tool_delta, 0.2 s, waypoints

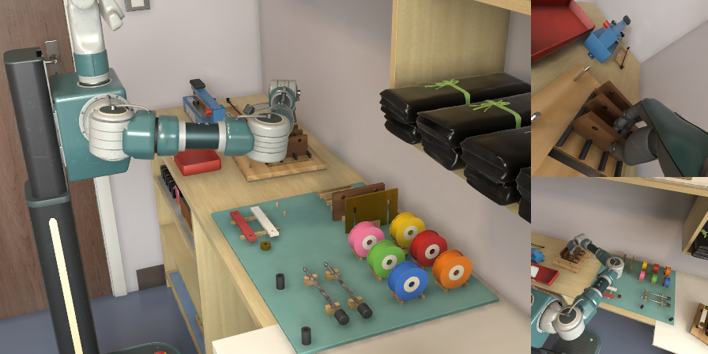R 23 753 1859, 20 97 13, -24 -8 97, 10, tips 14 34 125, 24 58 126, 6 60 125, -10 43 56, -22 42 51. Base. Camera 833, -2 43 90, 100 4 0

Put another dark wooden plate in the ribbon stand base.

R500500502499500500511t501494500i500507500m500506500r500499502l501498501 B500500500
